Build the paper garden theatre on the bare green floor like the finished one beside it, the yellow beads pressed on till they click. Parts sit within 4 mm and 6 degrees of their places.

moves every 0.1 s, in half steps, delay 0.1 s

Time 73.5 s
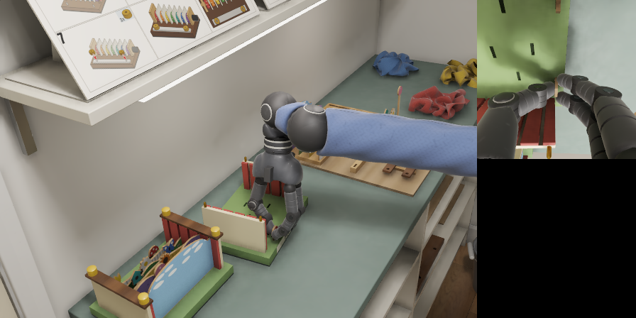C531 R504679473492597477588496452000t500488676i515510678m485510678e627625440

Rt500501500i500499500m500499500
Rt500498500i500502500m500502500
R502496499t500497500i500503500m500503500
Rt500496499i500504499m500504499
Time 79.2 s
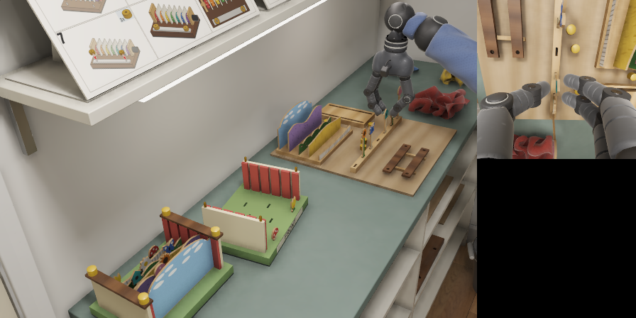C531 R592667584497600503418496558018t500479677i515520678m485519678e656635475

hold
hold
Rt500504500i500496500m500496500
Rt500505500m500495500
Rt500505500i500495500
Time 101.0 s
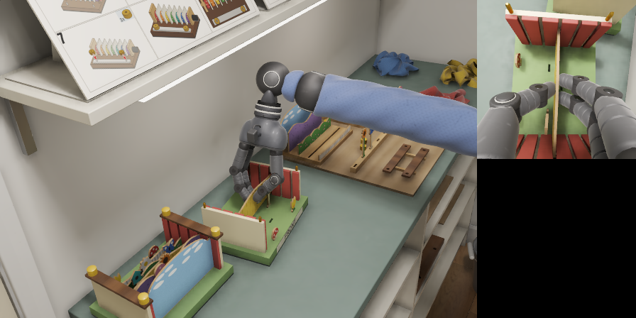C531 R494671494478591466412496547000t500489676i515510678m485510678e613615440

R500504497
R502502499t500508497i500494498m500494498
Rt500502499i500498499m500498499
R503496497t500499500i500501500m500501500
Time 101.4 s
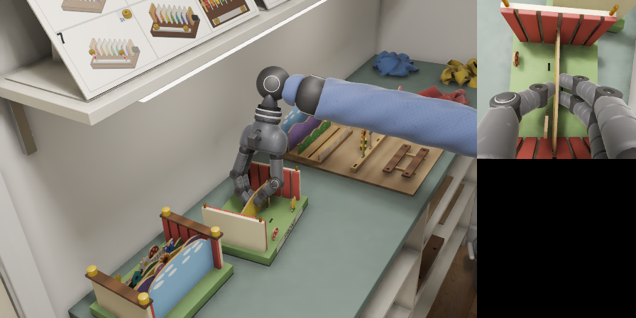C531 R494673494477591466412496547000t500489677i515511678m485511678e614615441

Rt500498500i500502500m500502500
Rt500497500i500503500m500503500
Rt500495500i500504500m500505500
Ri500504500
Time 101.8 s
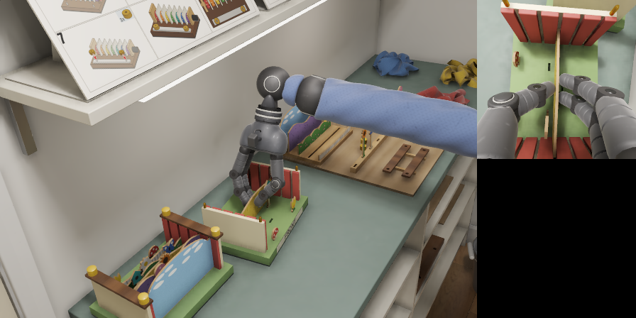C531 R494673494477591466412496547005t500486677i515513678m485513678e614615441

Rm500503500
hold
hold
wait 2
R502478499
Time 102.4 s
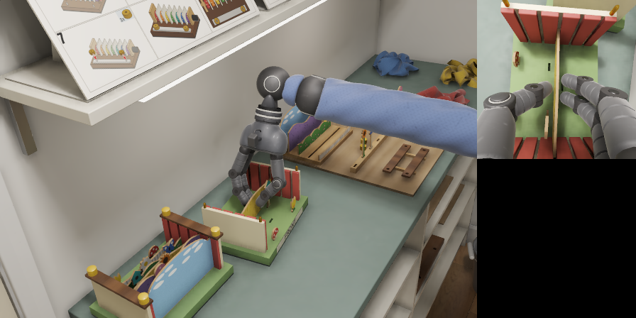C531 R494673494477591466412496547012t500482677i515517678m485517678e614615441

R502460499
R503444500
R509442505
R522446524503500500500
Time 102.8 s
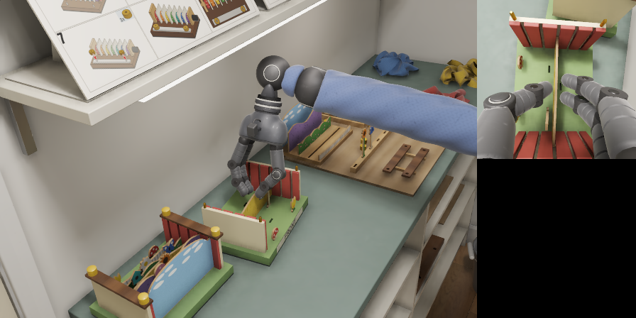C531 R494665494477591466412495547012t500482677i515517678m485517678e613614439

R538456544506502501500e495496517
R555464569507504499500
R566472585510504500500
R575486596510504497500
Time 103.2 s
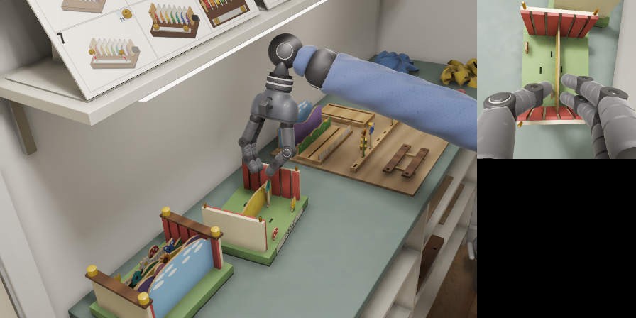C531 R502657505476593471413493549012t500482677i515517678m485517678e612614439

R576500595510504497500
R575512594512506496500
R574522592512506493500
R575524594514506492500
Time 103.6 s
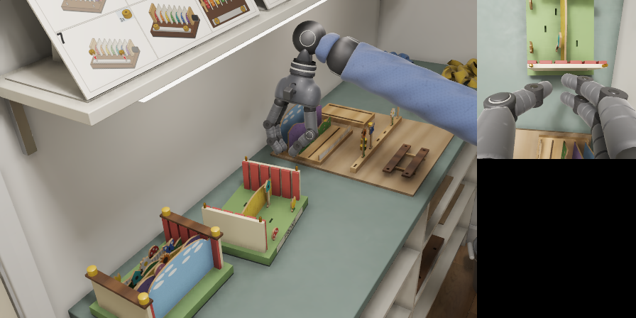C531 R518658525477595479415491551012t500482677i515517678m485517678e618618446

R576522595515506490500
R575520594515506490500
R575520594514504492500
R575524594514504492500
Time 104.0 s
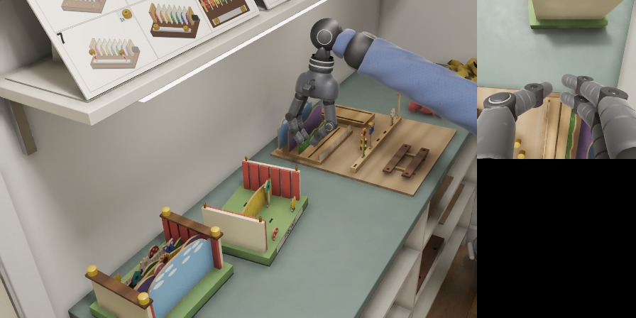C531 R533663545483598489416491554012t500482677i515517678m485517678e628624458

R574524592515506493500
R574524592515506493500
R571522589514506492500
R564522580512504493500
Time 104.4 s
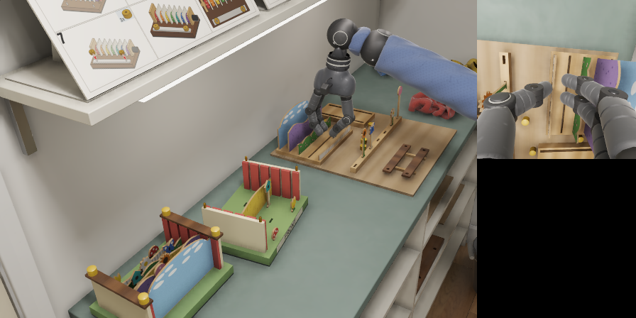C531 R549669566489599500418491556012t500482677i515517678m485517678e640628472

R553526565511504494500
R535530541
R517528517504502499500
R507516502
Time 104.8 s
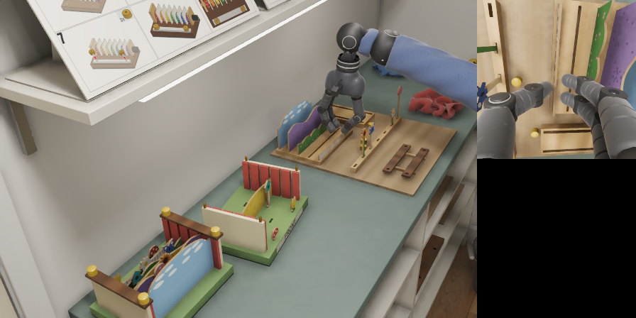C531 R558676578493600505419491557012t500482677i515517678m485517678e650629482

R503504497
hold
hold
R500504497
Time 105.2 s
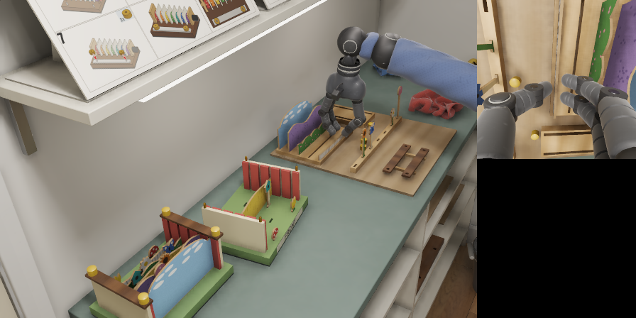C531 R558677578493600506419490558012t500482677i515517678m485517678e652630483

R499514498500500503500
R499518498
R502516499
hold
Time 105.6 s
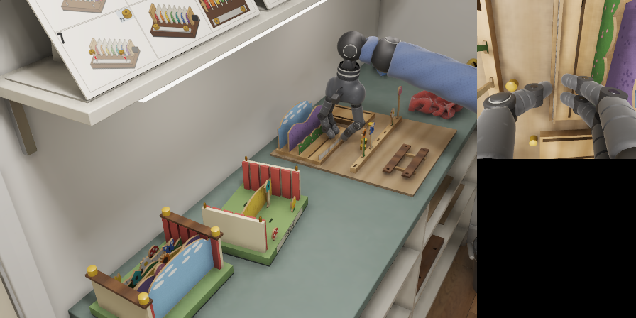C531 R557681578492599506419490558012t500482677i515517678m485517678e653630483

R503500497
hold
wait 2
R502498499
R502500499
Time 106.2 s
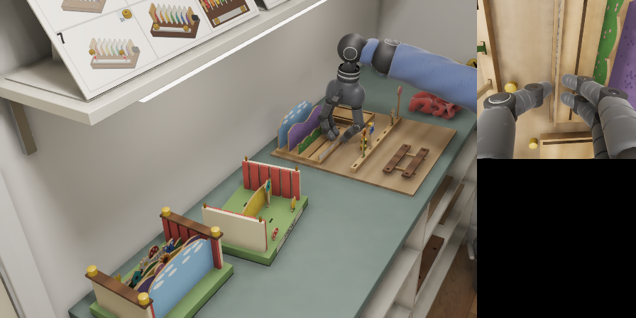C531 R557682578491599506419489558012t500482677i515517678m485517678e653631483

R502500499
R502500499
R503500497
R503502497
